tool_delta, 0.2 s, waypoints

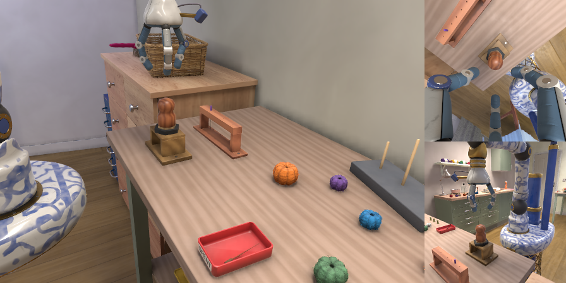R -110 157 749, 0 100 0, -69 0 -72, 62, tips 0 -39 146, 34 19 147, -34 20 147. Base. Camera 391, 1 43 90, 100 -3 0

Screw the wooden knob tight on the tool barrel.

done
